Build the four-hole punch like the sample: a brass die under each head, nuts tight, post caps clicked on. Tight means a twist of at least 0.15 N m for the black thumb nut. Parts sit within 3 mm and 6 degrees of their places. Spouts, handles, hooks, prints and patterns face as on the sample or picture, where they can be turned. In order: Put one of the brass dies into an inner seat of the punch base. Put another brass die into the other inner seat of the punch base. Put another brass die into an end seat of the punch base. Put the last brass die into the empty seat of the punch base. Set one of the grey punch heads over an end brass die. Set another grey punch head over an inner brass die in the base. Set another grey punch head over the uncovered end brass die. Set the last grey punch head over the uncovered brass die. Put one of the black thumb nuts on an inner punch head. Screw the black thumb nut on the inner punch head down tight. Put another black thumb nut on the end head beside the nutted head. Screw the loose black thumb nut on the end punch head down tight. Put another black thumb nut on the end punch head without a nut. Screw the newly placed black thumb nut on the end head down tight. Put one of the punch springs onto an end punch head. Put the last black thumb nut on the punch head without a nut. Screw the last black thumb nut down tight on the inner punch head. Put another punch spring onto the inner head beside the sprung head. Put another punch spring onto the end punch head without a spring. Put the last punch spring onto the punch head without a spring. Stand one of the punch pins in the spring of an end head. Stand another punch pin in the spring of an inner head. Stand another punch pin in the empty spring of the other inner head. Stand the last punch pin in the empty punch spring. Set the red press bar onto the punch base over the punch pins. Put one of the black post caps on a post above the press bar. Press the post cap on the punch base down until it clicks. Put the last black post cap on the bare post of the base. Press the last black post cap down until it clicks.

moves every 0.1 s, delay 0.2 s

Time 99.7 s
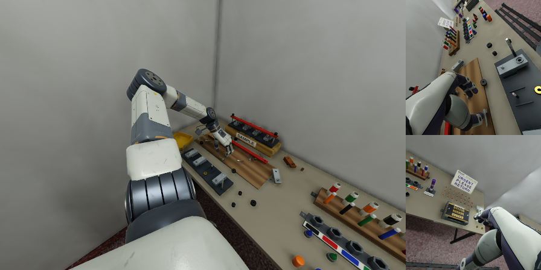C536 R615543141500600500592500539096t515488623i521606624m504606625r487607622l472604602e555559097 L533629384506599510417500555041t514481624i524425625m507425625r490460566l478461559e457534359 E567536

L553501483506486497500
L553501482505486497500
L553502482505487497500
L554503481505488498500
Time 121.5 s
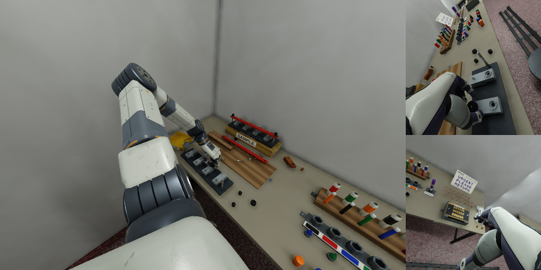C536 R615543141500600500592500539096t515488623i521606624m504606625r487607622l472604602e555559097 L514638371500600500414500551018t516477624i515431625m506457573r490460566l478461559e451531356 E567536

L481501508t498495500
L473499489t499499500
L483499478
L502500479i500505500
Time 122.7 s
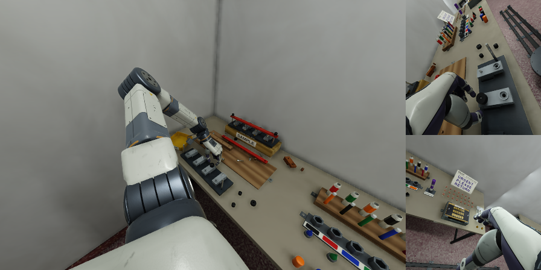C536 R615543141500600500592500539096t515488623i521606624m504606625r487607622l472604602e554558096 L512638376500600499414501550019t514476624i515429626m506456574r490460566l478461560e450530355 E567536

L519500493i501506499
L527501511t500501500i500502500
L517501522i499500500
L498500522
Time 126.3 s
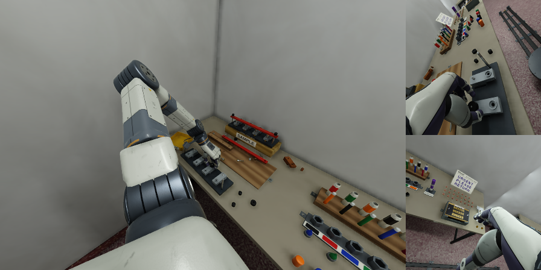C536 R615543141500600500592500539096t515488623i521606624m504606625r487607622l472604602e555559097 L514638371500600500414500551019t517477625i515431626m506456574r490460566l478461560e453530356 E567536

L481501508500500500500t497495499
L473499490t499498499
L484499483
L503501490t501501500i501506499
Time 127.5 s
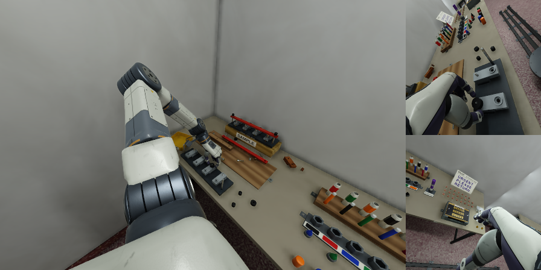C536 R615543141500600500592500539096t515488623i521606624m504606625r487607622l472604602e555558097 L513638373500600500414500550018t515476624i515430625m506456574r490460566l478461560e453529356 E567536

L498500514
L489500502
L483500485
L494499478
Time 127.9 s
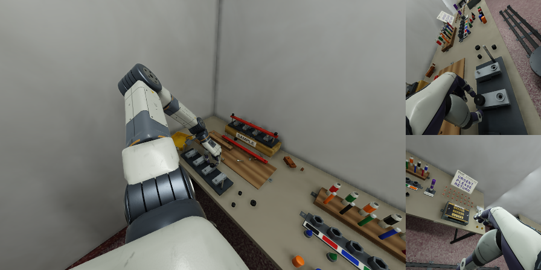C536 R615543141500600500592500539096t515488623i521606624m504606625r487607622l472604602e555558097 L513638376500600500414500550018t515476624i515430625m506456574r490460566l478461560e452530356 E567536

L510500483i501507499
L524500501i500504500
L524501517i500501500e506516508
L508501523t498498500
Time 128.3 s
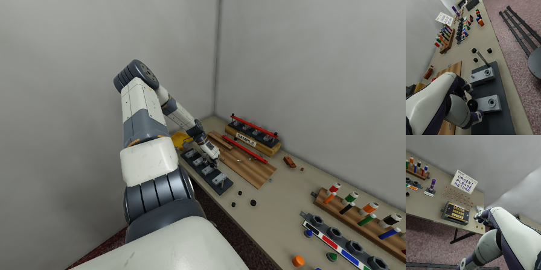C536 R615543141500600500592500539096t515488623i521606624m504606625r487607622l472604602e555559097 L513638370500600500414500551018t515476624i515430625m506456574r490460566l478461560e453528356 E567536

L489501516
L475500498
L476498484
L494499486
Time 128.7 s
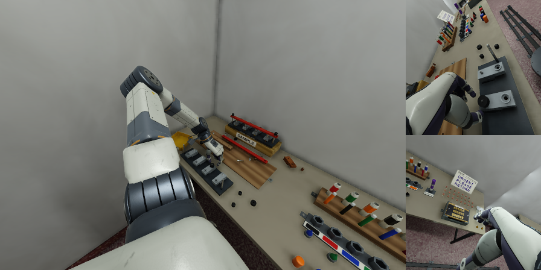C536 R615543141500600500592500539096t515488623i521606624m504606625r487607622l472604602e554558096 L513638376500600499414500550018t515476625i515431625m506456574r490460566l478461560e452530355 E567536

L511501496i501507499
L514502501i500506499
Li500502500
L501500501
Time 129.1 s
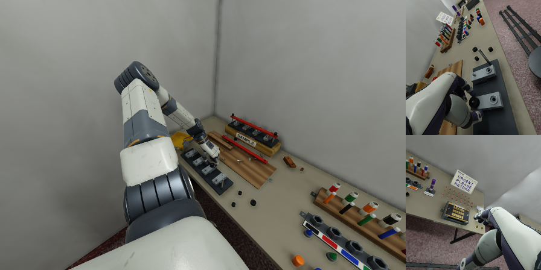C536 R615543141500600500592500539096t515488623i521606624m504606625r487607622l472604602e555558097 L513638373500600500414500550018t515476625i515430625m506456574r490460566l478461560e452529356 E567536

Li500499500
hold
hold
hold
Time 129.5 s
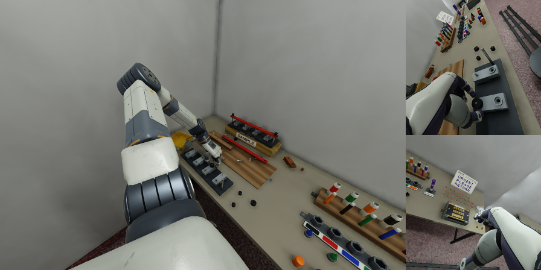C536 R615543141500600500592500539096t515488623i521606624m504606625r487607622l472604602e555558097 L514638373500600500414500550018t515476625i515431625m506456574r490460566l478461560e452530356 E567536

hold
L501500500
hold
L500500500
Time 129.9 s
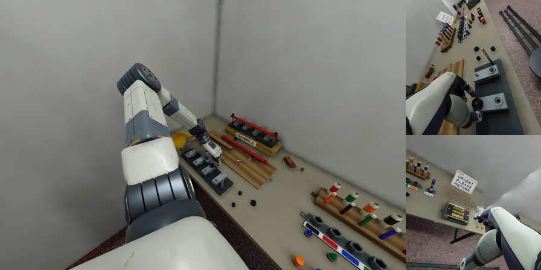C536 R615543141500600500592500539096t515488623i521606624m504606625r487607622l472604602e555558097 L513638373500600500414500550018t515476625i515430625m506456574r490460566l478461560e452530356 E567536

hold
hold
L500499509
L498499515
L489499503
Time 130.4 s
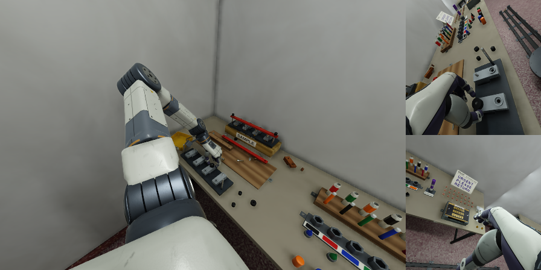C536 R615543141500600500592500539096t515488623i521606624m504606625r487607622l472604602e555558097 L514638373500600500414500551018t515476625i515430625m506456574r490460566l478461560e452530356 E567536

L482501487
L494500486i500502500
L510501494i501507500
L513501500i501507500
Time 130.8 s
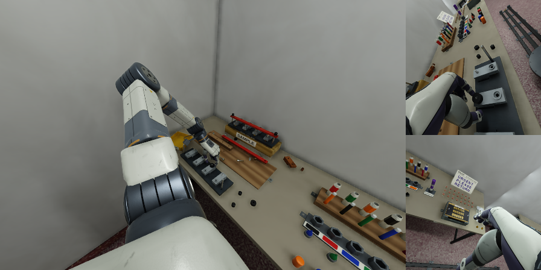C536 R615543141500600500592500539096t515488623i521606624m504606625r487607622l472604602e554558096 L510638373500600500414500550021t515476625i514424626m506456574r490460566l478461560e451528354 E567536

hold
Li500500499
Li500499500
hold
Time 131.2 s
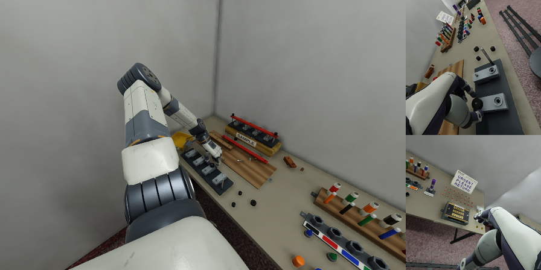C536 R615543141500600500592500539096t515488623i521606624m504606625r487607622l472604602e554558096 L513639373500600500414500550017t515476625i515432626m506456574r490460566l478461560e452529355 E567536

hold
Lt500494500i500505500
Li500506500
Li500506500
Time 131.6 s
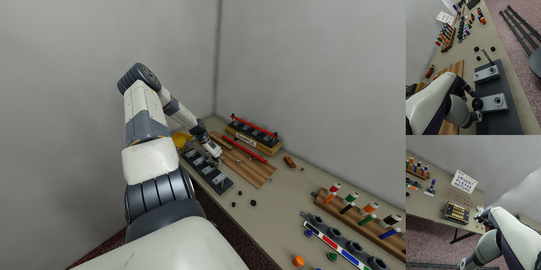C536 R615543141500600500592500539096t515488623i521606624m504606625r487607622l472604602e555558097 L514638373500600500414500550018t515476625i515430626m506456574r490460566l478461560e452530356 E567536

Lt500500499i500506500
hold
Lt501486496i502513496m500500499r500500499l500500499
Lt503473491i504523490m500500497r500500497l501500497
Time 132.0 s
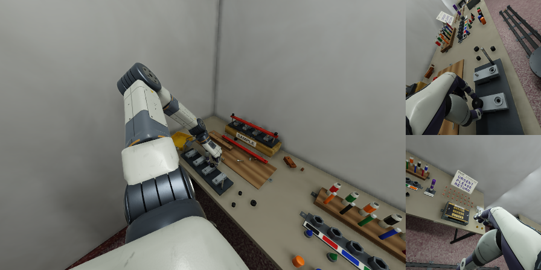C536 R615543141500600500592500539096t515488623i521606624m504606625r487607622l472604602e555558097 L514638373500600500414500550012t515473625i515436626m506456574r490460566l478461560e452529356 E567536

Lt504464485i506531484
Lt504465486m500500497r500500497l501499497
Lm500500497r500500497l501500497
Lm500500497l500500498
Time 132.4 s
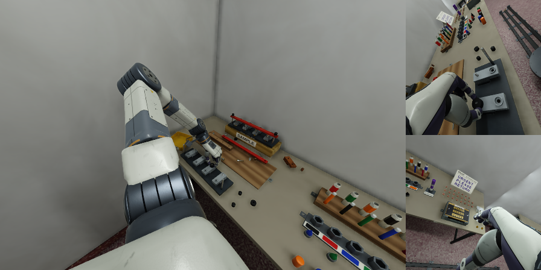C536 R615543141500600500592500539096t515488623i521606624m504606625r487607622l472604602e555558097 L514638373500600500414500550009t515471624i515439625m506456572r490460563l479461557e452530356 E567536

Lm500500497r500500497l500500498
hold
Lm500500497r500499497l500499498
hold
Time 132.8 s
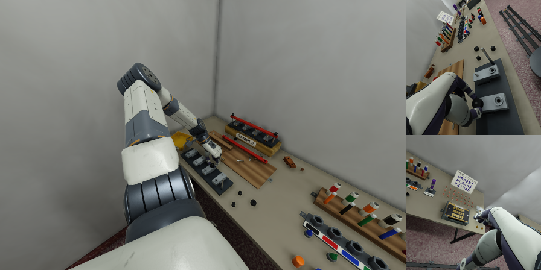C536 R615543141500600500592500539096t515488623i521606624m504606625r487607622l472604602e555558097 L514638373500600500414500550009t516471624i515439625m506456568r490460559l479460554e452529356 E567536

hold
Lm500500497r500499498l500499498
hold
L500499499
Lt503466486m500499499r500499499
hold
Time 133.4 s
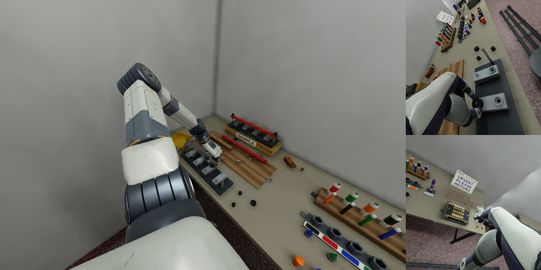C536 R615543141500600500592500539096t515488623i521606624m504606625r487607622l472604602e555558097 L514638373500600500414500550009t515471624i515438625m506456563r490458556l478459551e452529356 E567536

hold
L499499499500508500500
L500499499500516500500
L500500499500519500500
L500499499500520500500
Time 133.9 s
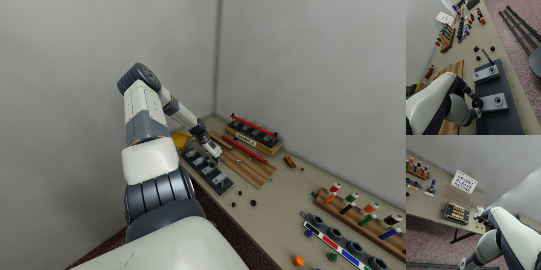C536 R615543141500600500592500539096t515488623i521606624m504606625r487607622l472604602e555558097 L514638373500600500417500556009t515470624i515438625m506455563r490458556l478459551e453531356 E567536

L500499499500520500500
L500499499500519500500
L499499499500519500500
L499499499500520500500
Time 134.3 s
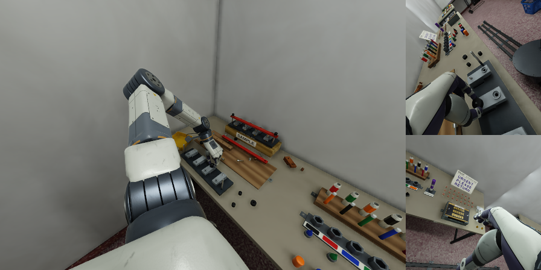C536 R615543141500600500592500539096t515488623i521606624m504606625r487607622l472604602e555558096 L514638373500600500436500577009t517471624i515438625m506455563r490458556l478459551e454536358 E567536

L499499499500520500500
L499500499500519500500t499467485r499499500
L499499499500514501500
L498499498500510501500
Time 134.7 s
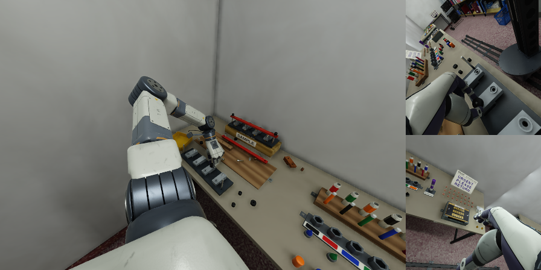C536 R615543141500600500592500539096t515488623i521606624m504606625r487607622l472604602e554558096 L514638373501600500460500591009t519470624i515438625m506455563r490458556l478459551e455542360 E567536

L498499498500508500500
L498499498500507500500t497468486i506532484
L498499499500507500500
L498499499500507501500
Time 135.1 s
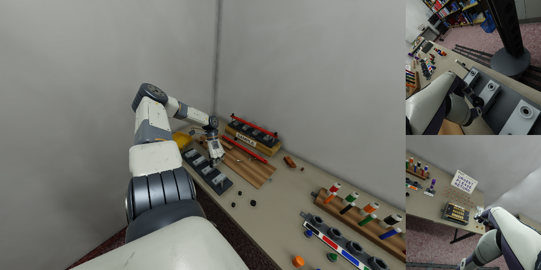C536 R615543141500600500592500539096t515488623i521606624m504606625r487607622l472604602e554558096 L514638373500600500473500596008t519469624i515437625m506455563r490457556l478459551e455546360 E567536

L499499499500507501500
L499499500500507500500
L499499500500507500500
L499499500500507500500t495469487i506533484
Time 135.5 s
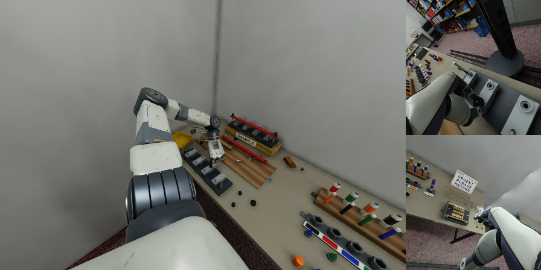C536 R615543141500600500592500539096t515488623i521606624m504606625r487607622l472604602e554558096 L513638372500600500482500598008t519469624i515438625m506455563r490457556l478459551e454550361 E567536

L499499500500507500500
L499499500500507500500
L499499500500507500500
L499499500500507500500
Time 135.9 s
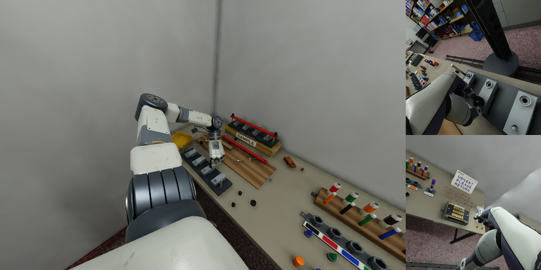C536 R615543141500600500592500539096t515488623i521606624m504606625r487607622l472604602e554558097 L513638372500600500491500600008t519469624i515438625m506455563r490457556l478459551e454555361 E567536

L499499500500507500500t494470486
L499499500500507500500
L500500500500499500500
Lt493471487i506534483
